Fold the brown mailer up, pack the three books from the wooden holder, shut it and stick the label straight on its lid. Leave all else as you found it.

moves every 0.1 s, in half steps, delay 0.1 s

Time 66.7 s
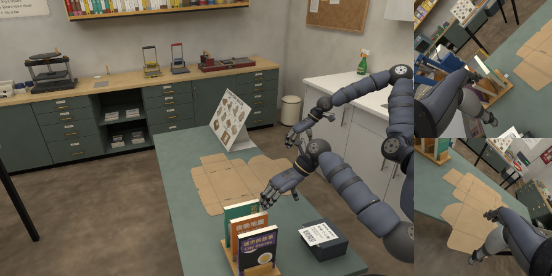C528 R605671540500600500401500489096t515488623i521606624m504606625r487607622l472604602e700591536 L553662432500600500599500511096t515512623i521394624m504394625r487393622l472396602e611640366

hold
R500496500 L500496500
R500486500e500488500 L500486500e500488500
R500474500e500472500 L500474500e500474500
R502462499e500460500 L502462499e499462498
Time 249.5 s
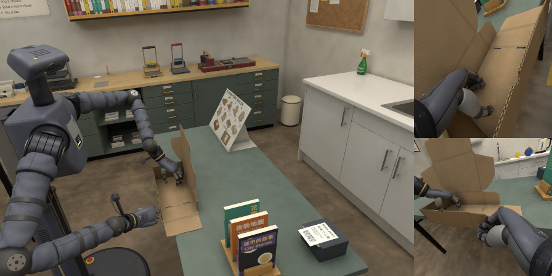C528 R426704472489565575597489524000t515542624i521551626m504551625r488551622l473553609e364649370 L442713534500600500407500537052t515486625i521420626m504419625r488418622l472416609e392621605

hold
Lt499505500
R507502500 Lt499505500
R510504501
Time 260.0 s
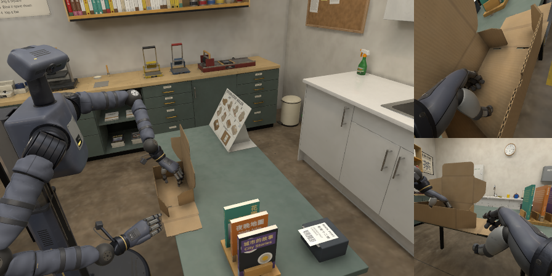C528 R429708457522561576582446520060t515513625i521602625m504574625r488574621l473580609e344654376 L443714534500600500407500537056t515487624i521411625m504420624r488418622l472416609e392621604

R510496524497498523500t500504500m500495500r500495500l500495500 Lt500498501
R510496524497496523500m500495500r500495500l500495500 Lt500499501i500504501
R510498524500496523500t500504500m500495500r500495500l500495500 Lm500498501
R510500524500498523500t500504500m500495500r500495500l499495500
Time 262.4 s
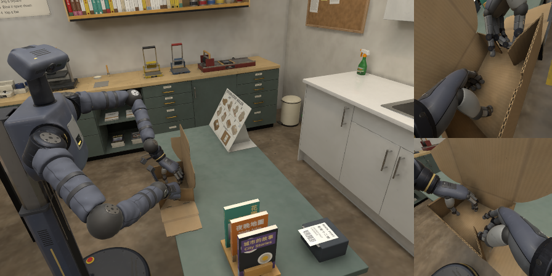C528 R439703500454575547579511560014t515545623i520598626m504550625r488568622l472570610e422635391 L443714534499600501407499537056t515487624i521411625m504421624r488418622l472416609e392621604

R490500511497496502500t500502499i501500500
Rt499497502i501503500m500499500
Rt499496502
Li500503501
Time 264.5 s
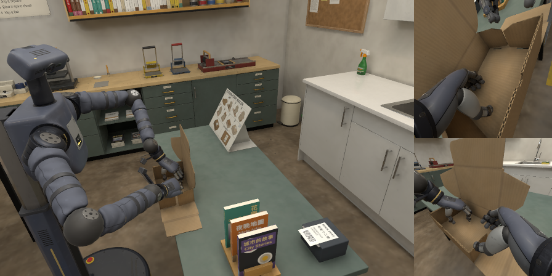C528 R445690489472576559581486557055t515513625i521586626m504581625r487583622l472586609e414628379 L443714534500600500407500537056t515486624i521411625m504420625r488418622l472416609e392621604

R503496451516506469500t500482499m500521500r500516500l500513495 Lt501496499i500506500
R494508440514504468500t500488498r500509499l500509495 Lt501494499
R484518435511502468500i500504499r500506499l499505497 Lt501494500
R481522434510500466500l499504498 Lt500495500
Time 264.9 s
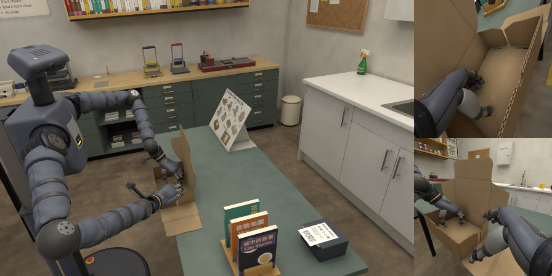C528 R446689478492573568577461551096t515489623i521603625m504605625r487603622l473601604e401629371 L443714534500600500407500537056t515487624i521411625m504420625r488418622l472416609e392621604

R479528433508496467500t500499500m500501500 Lt500496500i500505500
R481528434507494465500r500501500
R482532439507494465500 Lt500497500
R482540448510496466500
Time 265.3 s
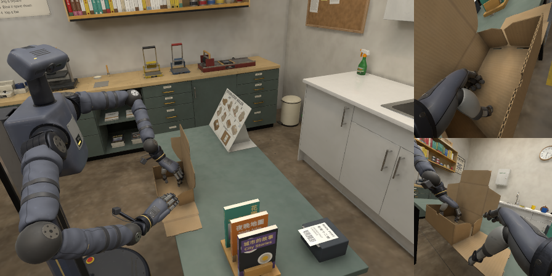C528 R442694464509568573562439549096t515487623i521605625m504606625r487607621l472604602e393626366 L443714534500600500407500537056t515487624i521412625m504420625r488418622l472416609e392621604

R482554459515500470500 Lt500498500i500504500
R481562469517506471500
R485564474518510473500 Lm500499501
R486562476517512474500
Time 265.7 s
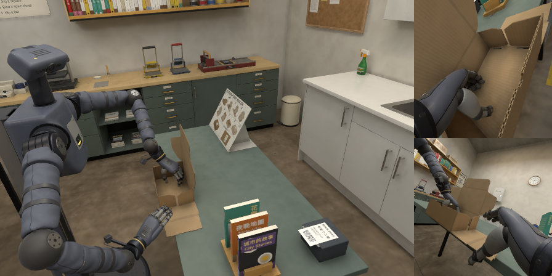C528 R438704455525556579547421541096t515488623i521605625m504606625r487607621l472605602e391633368 L443714534500600500407500537056t515487624i521412625m504420624r488418622l472416609e392621604

R485560479514514473500
R485560479513516471500 Lt500499501
R485560479511518472500
R484562477509520472500
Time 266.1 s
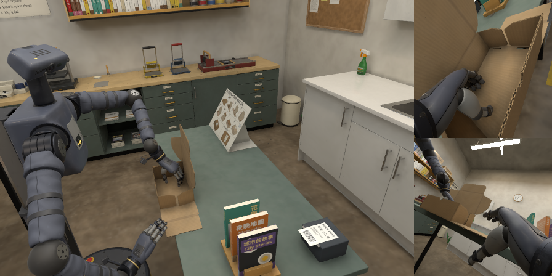C528 R435716449544539581532409527096t515488623i521605625m504606625r487607621l472605602e386650375 L443714534500600501407499537056t515487624i521412625m504420624r488418622l472416609e392621604

R484566477504522472500 Lt500498500
R485562479502520476500 Lt500497500
R494536490501510486500 Li500505501
R502512499
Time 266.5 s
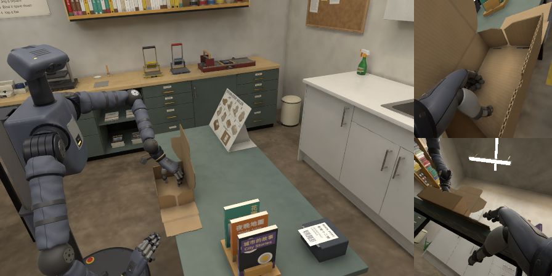C528 R431729444561526575517404520096t515488623i521605625m504606625r487607621l472605602e380666387 L443714534499600501407499537056t515487624i521412625m504420624r488418622l472416609e392621604

Li500505501
hold
R508510505
R520540514 Lt501496500
R534558529
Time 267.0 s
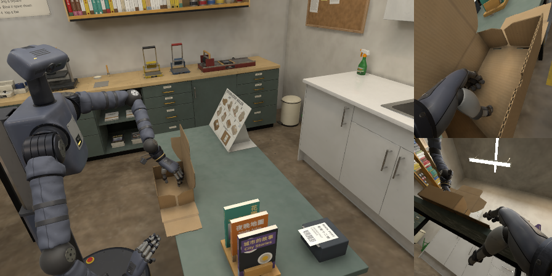C528 R431730444561526575516403520096t515488623i521605625m504606625r487607621l472605602e380668389 L443714534500600500407500537056t515486624i521412625m504420625r488418622l472416609e392621604

R551538551
R559500560
R545454540499494503500
R525422518498484501500t500501500i500501500m500499500r500499500l500499500
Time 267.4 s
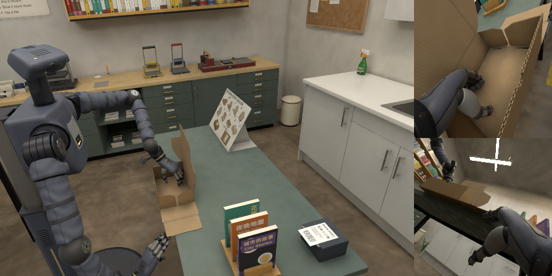C528 R441736454561525575516403520096t515488623i521605625m504606625r487607621l472605602e384676403 L443714534500600500407500537056t515486624i521411625m505420625r488418622l472416609e392621604

R511412507497476502500e525426410
R507416512493472504500t500502501i500499501m500498500r500498500l500499501e532424425
R505422516491468505500r500499500
R504430519491466505500t500502501i499500500m500498500r500498500l500498501
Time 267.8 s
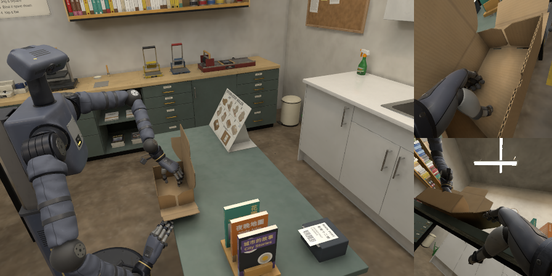C528 R443719457548529583515404525096t515489623i521603625m504605626r488605621l472604602e390662386 L443714534500600500407500537056t515486624i521411625m504420625r488418622l472416609e392621604

R506440522490466506500
R512446528489468504500t500503501i500501500m500501500r500497500l500498501
R515452533488468503500t500507502m500499500
R517456536488468503500t500510502i501499500r500496500l500498502
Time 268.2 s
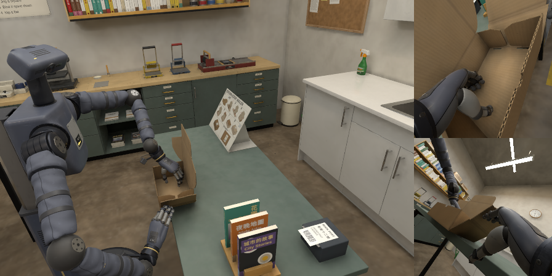C528 R444706462526537589511407535096t515491624i520600626m504603626r488603621l472601604e396650379 L443714534500600500407500537056t515486624i521411625m504420625r488418622l472416609e392621604

R517458536486468504500t500512502i500498500m500497500
R515462533488472503500t500509501i500498500
R510478520492484502500t500506500i500499500m500497500
Rt500504500i500499501m500497500
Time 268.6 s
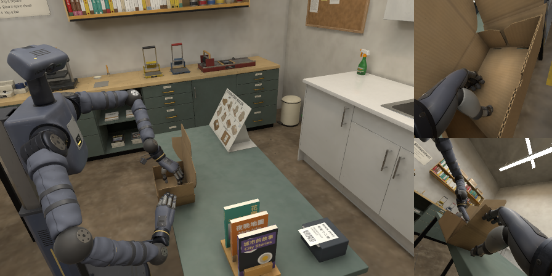C528 R445697469505546589503411546080t515504626i521596626m504601625r488599621l472598606e404643379 L443714534500600500407500537056t515486624i521412625m504420625r488418622l472416609e392621604

hold
Rt500488498i500504499m500499500
R504500511500498500500t500490498i500503498m500498500r500498500l500499500
R509494534500486500500i500504498
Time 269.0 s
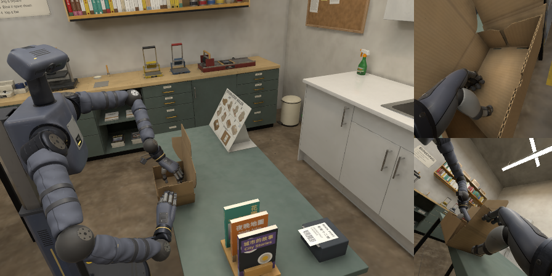C528 R446696470503547588502412547077t515505626i521595627m504599625r488599621l472598606e404643379 L443714534500600500407500537056t515486624i521411625m504420625r488418622l472416609e392621604

R513488557500474500500t500500499i501499498m500496500r500496500l500499501
R517486567498470501500t500505501i501506499m500499500
R515486568496470500500t500515501i500499500m500496500r500497500
R511490566493474500500t501526500i499492502m500493500r500498500l500499500
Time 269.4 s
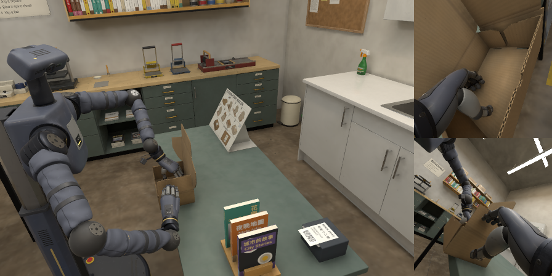C528 R447694480490547588495412547081t515499625i521595627m504595625r488595621l473595607e411645386 L443714534500600500407500537056t515486624i521411625m504420625r488418622l472416609e392621604

R507494561487478498500t502532497i499484502m500490500
R500506551478488495500t501524495i500487499m500491499
R497514542470496492500t500510497i500493498m500495499r500499500l500498501
R494516536466500490500t499495501i500501499m500500499
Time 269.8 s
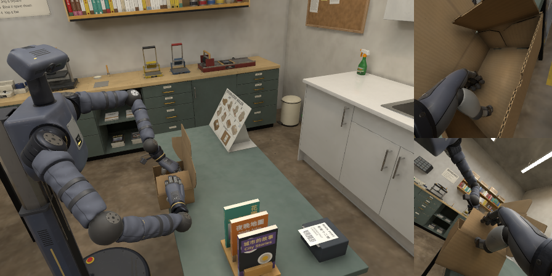C528 R447692491477555580485417553041t517529623i521584628m504586625r488594621l473594607e419645394 L443714534500600501407500537056t514487624i521412625m504420625r488418622l472416609e392621605

R493518535466500490500t498481502i500503498m500503500r500496500 Lt502497500
R494520532467500492500t498476502i500505499m500504501l500498501e524468504 Lt502498500i501502500
R497520525468500494500i500502498m500500501r500494500l500496501 Lt502499500i501501500
R499518514470500492500t500490500 Lt502500500
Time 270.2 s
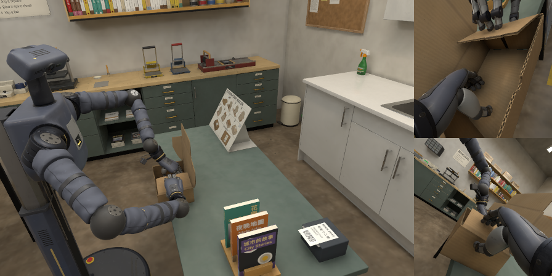C528 R446696496482575564480433572058t515514624i521586626m504587625r488590621l473592608e424638394 L443714534500600501407500537054t513486624i520414625m504420625r488418622l472416609e392621605

R500516507473502493500t500498500i500497500m500496501r500495500l499495501
R500514504474502492500t501509500m500499500
R502512503475500494500m500499500r500496500l500497500
R502512503475500494500i500499500l500498500 Lt501501501
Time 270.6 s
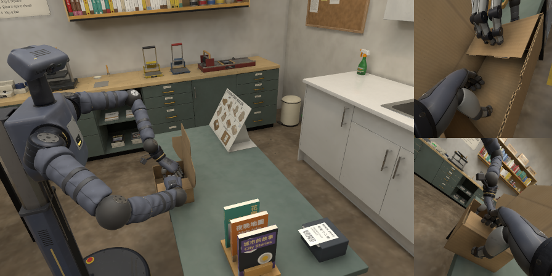C528 R445699498487587547477451584063t515507625i521585625m504586626r488585621l472586610e428631396 L443714534500600501407500537055t514486624i520414625m505420625r488418622l472416609e392621605

R502514503478500495500t500506500i500496500m500497500r500496500l500496500
R504514502481500495500i500495500m500496500r500496500l500496500
R503514501481500495500t500504500i500495500m500495500r500496500l500496500
R503512501481498495500t500504499i500495499m500495499r500496500l500497500
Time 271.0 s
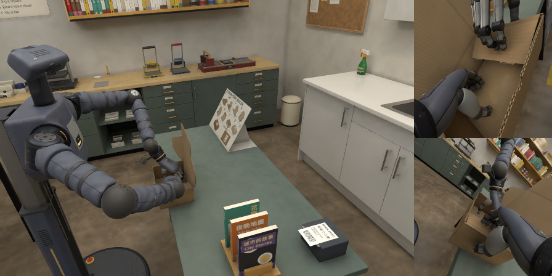C528 R445702497491594533475466591053t516515625i521583626m504584625r488580621l473582610e432624399 L443714534500600501407499537054t514486624i520414625m505420625r488418622l472416609e392621604

R503512501482498497500t500504499i500495499m500495499r500497500l500497500
R504512500484500496500t500504500i500495500m500495500r500497500l500497500
R505510497485500495500t500504500i500495500m500496500r500499500
R505508497486500497500t500504500i500495500m500496500l500498500
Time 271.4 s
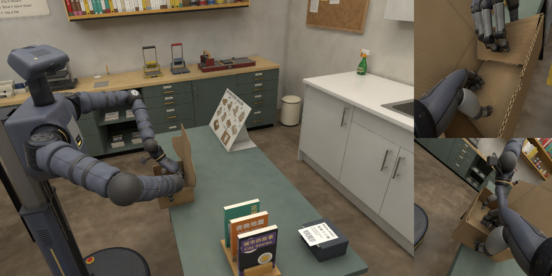C528 R445704497494598520474479594045t516519624i521579625m504580625r488576621l473578609e437618404 L443714534500600501407499537054t514486624i520414625m505420625r488418622l472416609e392621604

R505508497487500498500t500505499m500496500l500497500
R505508497489500497500i500495500l500497500
R504508495489500497500m500496500l500497500
R504508495490500499500t500503500i500495500
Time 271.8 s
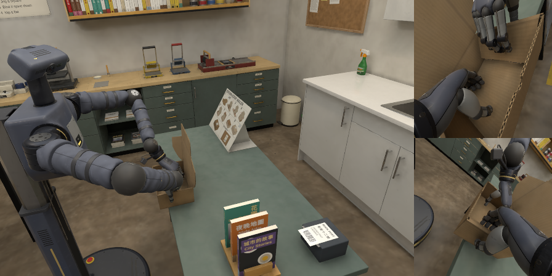C528 R446705496496599512473488596037t516524624i521576625m504577625r488576621l473575609e439613408 L443714534500600501407499537054t514486624i520414625m505420625r488418622l472416609e392621604

R505506497492500498500m500496500l500498500
R504506495492500498500t500502500i500495500l500498500
R504504495495500499500t500502499i500495499m500496499l500497500
R506506494496500500500t500503500m500496499l500497500
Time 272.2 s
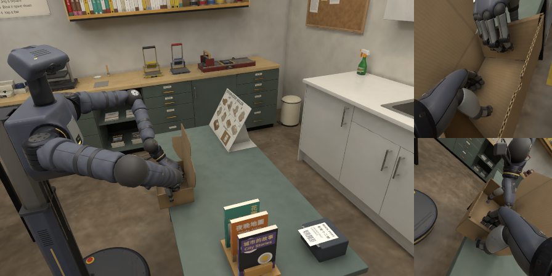C528 R446706495498600505473494596032t516527623i521574626m504574626r488576621l473572609e441609411 L443714534500600501407499537054t514486624i520414625m505420625r488418622l472416609e392621604

R506504494497500499500i500495499
hold
Rt500503499i500495499m500496499r500499500l500499500
Rt500504499i500494499l500498500
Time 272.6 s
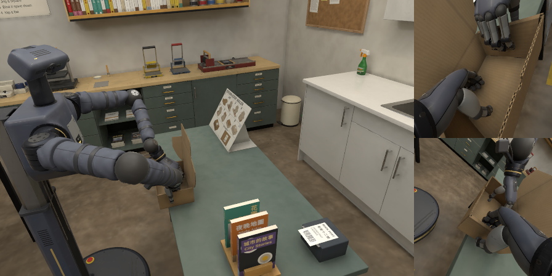C528 R446706494499600503473497596028t516530623i521572625m504572625r488576621l473569609e441608412 L443714534500600501407499537054t514486624i520414625m505420625r488418622l472416609e392621604

Rt500505499i500494499m500496499
Rt500504499i500494499m500496499r500499500
Rt500505499i500493499m500496499
Rt500505499i500493499m500496500r500499500l500499500
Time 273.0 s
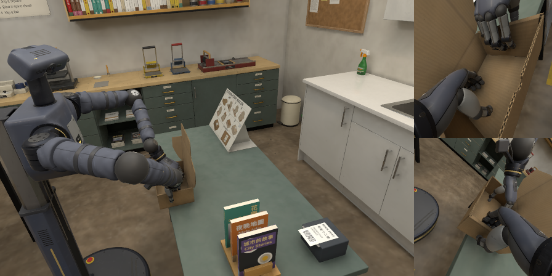C528 R446706494499600503473497596021t516534622i521570625m504570625r488575621l473568609e441607412 L443714534500600501407499537054t514486624i520414625m505420625r488418622l472416609e392621604

Rt500506498i500492498m500495499r500499500
Rt500508498i499491498m500494499r500498500l500498500
Rt501509497i499490498
Rt501510497r500498500
Rt501512496i500489498m500494498r500498500l500499500
Rt501513495m500493498
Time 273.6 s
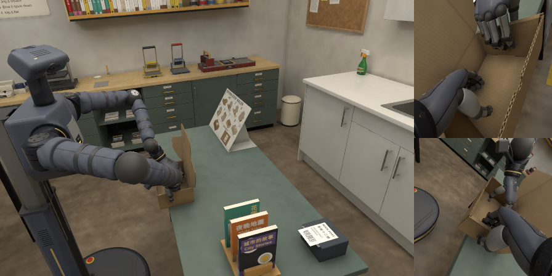C528 R446706494499600503473497596018t516535622i521568625m504569625r488572621l473565609e441607412 L443714534500600501407499537054t514486624i520414625m505420625r488418622l472416609e392621604

Rt501514495i500488497r500498500l500499500
Rt501515495i499487497m501492498r500498500
R504496500509500504500t501517494i499487496r500498500l500499500
R503486498526500508500t502518493i499486496m500492498r500498500
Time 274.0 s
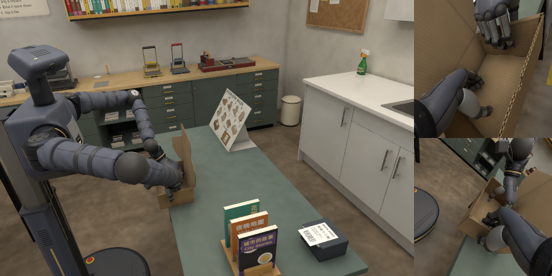C528 R446706494499600504473496596017t516535623i521567625m504567625r488570621l473564609e441608412 L443714534500600501407499537054t514486624i520414625m505420625r488418622l472416609e392621604

R504484495525500506500t502520492i500486496m500492497r500497500l500498500
R505488497t502523491m500493498
Rt502522491i500485496m500492497r500497499
Rt502522490i499484495m500491497r500497499l500497499
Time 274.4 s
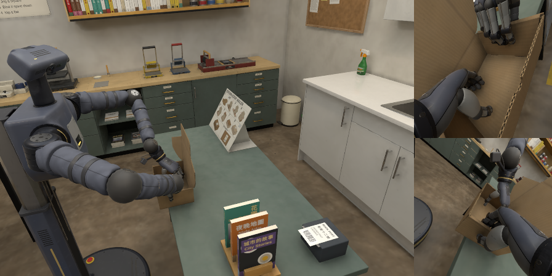C528 R446704493495599516473483595014t516537623i521566625m504566625r488567621l473563610e437615403 L443714534500600501407499537054t513487624i520414625m504420625r488418622l472416609e392621604

Rt502524489i499483495m500490497
Rt502526488
hold
R505494501507502503500
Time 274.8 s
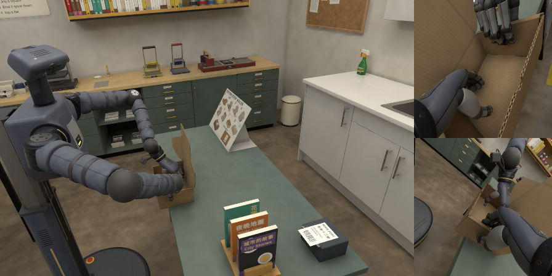C528 R446704493495599516473483595013t516536623i520564626m504565626r488565621l472562609e437615403 L443714534500600501407499537054t513487624i520414625m505420625r488418622l472416609e392621604

R504490500516502504500
R503488498516500504500
R504490500508500502500
Rt503529486i500483494m501490496r500498500l501499500
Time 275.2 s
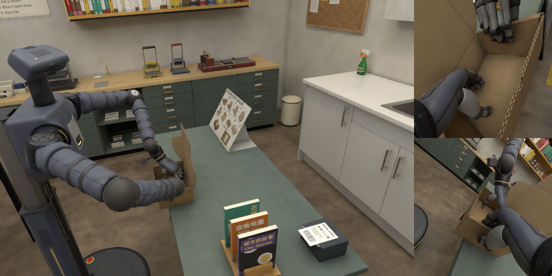C528 R447703493493597525474474593012t516536623i520563625m504563625r488564620l472562609e434620400 L443714534500600501407499537054t513487624i520414625m504421625r488418622l472416609e392621604

hold
hold
R501494502504500502500
R503490501507500503500
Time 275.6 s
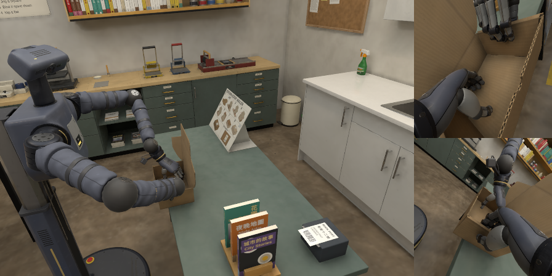C528 R447703493493597525474474593011t516536623i521562625m504563625r488563621l473562609e434620399 L443714534500600501407499537054t513487624i520414625m504421625r488418622l472416609e392621604

hold
hold
hold
R501504506495500499500t501516495i499492498m500496499
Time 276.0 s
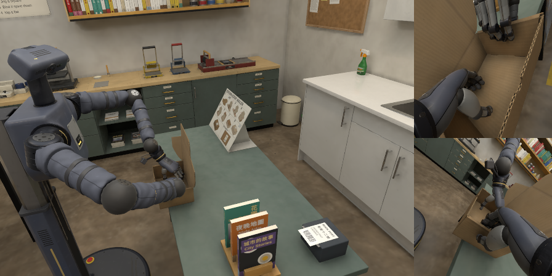C528 R447702493492596527474471592011t516536623i521562625m504562625r488563621l473562609e433621398 L443713534500600500407500537054t513487624i520414625m504421625r488418622l472416609e392621605

R499514510489500497500t500501500i500500501m500500501r500499500l500499500
R498520513484500496500t500499500i500502500m500502500r500502500l500502500
R498528513482500497500t500502499i500501500m500501500r500501500l500501500
R498530513482500497500t500502499i500501499m500501499r500502500l500502500
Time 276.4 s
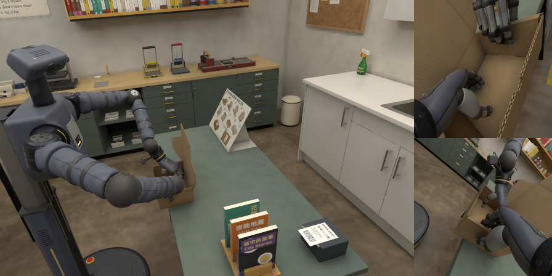C528 R446704494494598519474480594017t516531624i521563626m504563626r488564621l473563609e435618402 L443714534500600501407499537054t513487624i520414625m504420625r488418622l472416609e392621604

R498530508484500496500
R497530507484500496500t500496499i500508500m500508500r500508500l500509500
R497530507482500497500t500498499i500507500m500507500r500505501l499507500
R500530507482500497500t499495500i500509500m500510500r500505501l499508500
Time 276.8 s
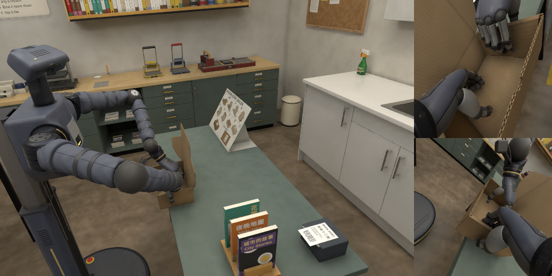C528 R446709496498600508473492596028t516526624i521569626m504569625r488569621l473568609e440613410 L443714534500600501407499537054t513487624i520414625m504420625r488418622l472416609e392621604

R500528504484500496500t499496500i500506500
R501518502489500497500t499497500l500503500
Ri500499500m500497500
Rt500501500i500499500m500499500
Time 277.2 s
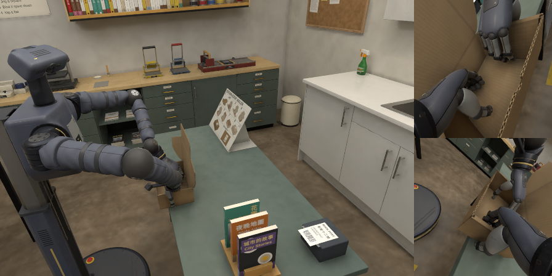C528 R446713496500600498473502596040t515521624i521576626m504576625r488572622l473574609e443609420 L443714534500600501407499537054t513486624i520414625m505420625r488418622l472416609e392621604

Rt501509499i499496499m500498499l500499500
Rt502519496i499491498m500497499r500498499
Rt503528491i499486497m500493498r500496499
R504502502t503529490i500485497r500496499
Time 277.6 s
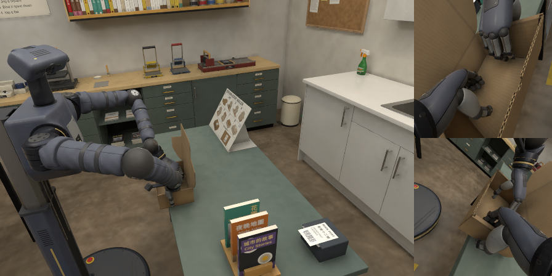C528 R446713496500600498473502596030t515527623i521571624m504573624r488571621l473573609e443609420 L443714534500600501407499537054t513486624i520414625m505420625r488418622l472416609e392621604

Rt503528490i500486497m500493499l500498500
Rt502528490i500486497m500494499r500497500l500496500
Ri500486496
Rt502528489
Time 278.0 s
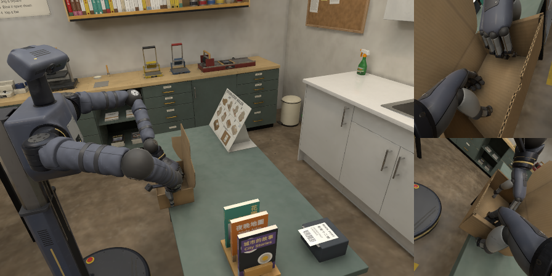C528 R446713495500600498473502596024t515530623i521568625m504569624r488568621l473570609e443609419 L443714534500600501407499537054t513487624i520414625m504421625r488418622l472416609e392621604

Rr500497500
Ri499488497
Rr500497499
Rr500497499
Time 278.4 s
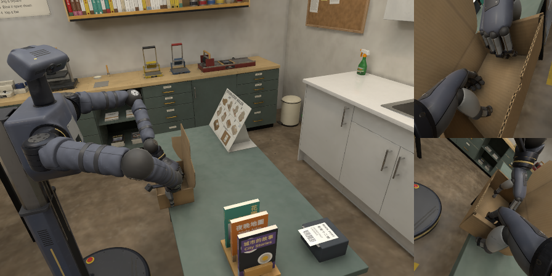C528 R446713495500600498473502596021t515531623i521567624m504568624r488567621l473569609e443609419 L443714534500600501407499537054t513487624i520414625m504421625r488418622l472416609e392621604

hold
hold
hold
hold
